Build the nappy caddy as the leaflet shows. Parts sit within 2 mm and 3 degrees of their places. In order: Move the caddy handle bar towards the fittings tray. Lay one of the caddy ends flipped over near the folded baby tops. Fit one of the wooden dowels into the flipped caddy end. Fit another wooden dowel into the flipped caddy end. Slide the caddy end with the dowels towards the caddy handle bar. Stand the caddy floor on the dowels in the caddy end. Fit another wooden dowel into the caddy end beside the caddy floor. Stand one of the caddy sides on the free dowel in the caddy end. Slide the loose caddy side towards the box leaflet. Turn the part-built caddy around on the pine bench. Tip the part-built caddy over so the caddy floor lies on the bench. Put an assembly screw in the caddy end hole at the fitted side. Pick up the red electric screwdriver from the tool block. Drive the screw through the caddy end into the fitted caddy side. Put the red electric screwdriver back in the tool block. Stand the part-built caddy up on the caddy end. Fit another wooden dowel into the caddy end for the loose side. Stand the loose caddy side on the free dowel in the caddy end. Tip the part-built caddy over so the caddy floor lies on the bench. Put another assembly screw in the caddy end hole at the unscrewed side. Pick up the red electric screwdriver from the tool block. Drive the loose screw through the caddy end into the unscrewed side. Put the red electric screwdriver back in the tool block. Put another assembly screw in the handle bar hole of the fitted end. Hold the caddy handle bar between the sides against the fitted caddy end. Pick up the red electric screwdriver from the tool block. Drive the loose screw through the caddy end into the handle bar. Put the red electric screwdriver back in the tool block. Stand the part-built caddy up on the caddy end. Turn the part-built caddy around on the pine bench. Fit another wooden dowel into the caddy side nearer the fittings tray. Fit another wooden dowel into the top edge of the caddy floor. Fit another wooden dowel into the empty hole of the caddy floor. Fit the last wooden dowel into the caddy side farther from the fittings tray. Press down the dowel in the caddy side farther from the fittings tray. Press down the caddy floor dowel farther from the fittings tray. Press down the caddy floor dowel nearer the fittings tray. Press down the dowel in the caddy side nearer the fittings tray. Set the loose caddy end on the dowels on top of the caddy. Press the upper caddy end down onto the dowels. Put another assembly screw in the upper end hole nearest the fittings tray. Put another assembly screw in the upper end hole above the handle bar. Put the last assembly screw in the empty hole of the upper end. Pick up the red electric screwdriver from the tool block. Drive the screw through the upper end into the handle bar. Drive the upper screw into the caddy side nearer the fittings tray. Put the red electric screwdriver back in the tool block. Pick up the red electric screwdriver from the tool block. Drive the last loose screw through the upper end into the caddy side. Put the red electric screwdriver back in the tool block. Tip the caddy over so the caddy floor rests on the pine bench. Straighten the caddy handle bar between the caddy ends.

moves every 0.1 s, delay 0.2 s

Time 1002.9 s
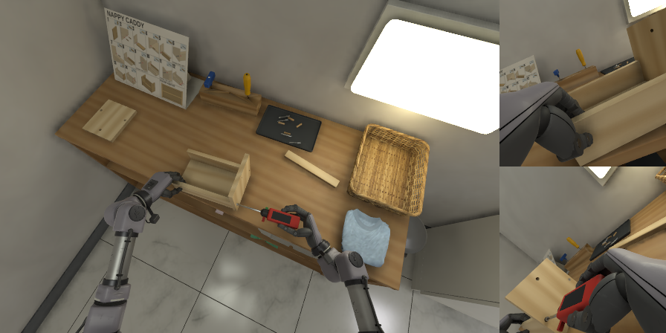C566 R525688283405507531531497595035t514517624i522567625m505569625r487570621l469562609e568648174 L432694314538590522470535411008t515464623i522440626m505441626r488441622l471447609e411650202 E500566

R495501501r499493498
Rr499493498
R495501501r499493498
Rr499494499
R495501502r499494499
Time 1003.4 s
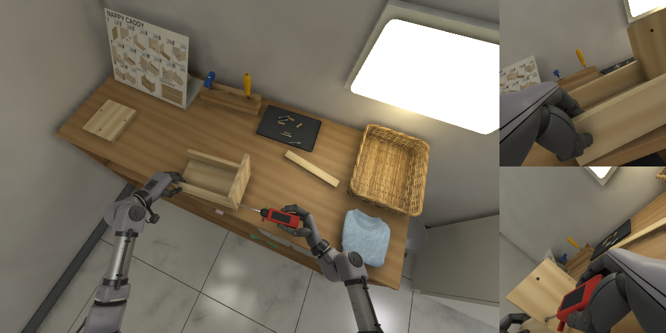C566 R525688283405507531531497595035t514517624i522567625m505569625r487570621l469562609e567648174 L432694314538590522470535411008t515464623i522440626m505441626r488441622l471447609e411650202 E500566

Rr499494499
R495500501r499493499
R494500501r499493499
Rr499493498
R495501501r499493498
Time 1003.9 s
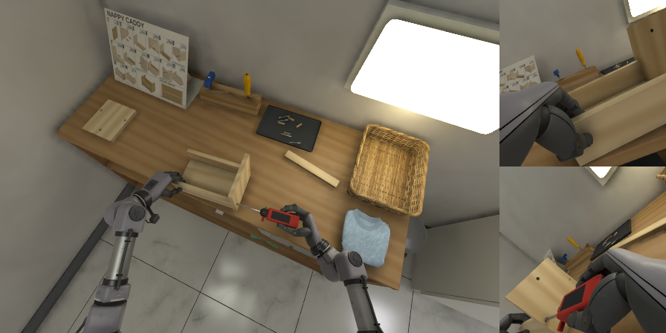C566 R525687283405507531531497595035t514517624i522567625m505569625r487570621l469562609e567648174 L432694314538590522470535411008t515464623i522440626m505441626r488441622l471447609e411650202 E500566

Rr499493498
R495501501r499494499
Rr499494499
R495501502r499494499
Rr499493498
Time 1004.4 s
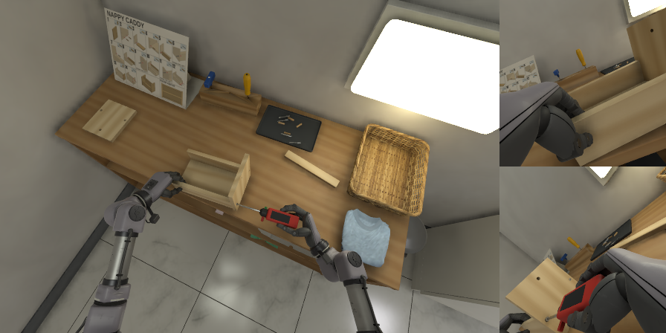C566 R524687283405507531531497595035t514517624i522567625m505569625r487570621l469562609e567648174 L432694314538590522470535411008t515464623i522440626m505441626r488441622l471447609e411650202 E500566

Rr499493498
R494501501i498476491r499493498
Rr499494499
Rr499494499
Rr499494499
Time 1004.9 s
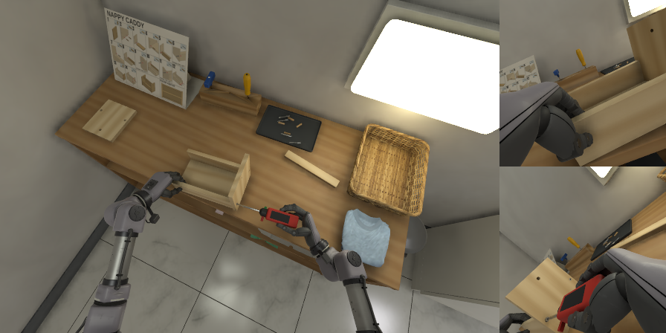C566 R524688283405507531531496595035t513517624i522567625m505569625r487571621l469562609e566648174 L432694314538590522470535411008t515464623i522440626m505441626r488441622l471447609e411650203 E500566

Rr499493498
Rr499493498
R494501501r499493498
Rr499493499
Rr499494499
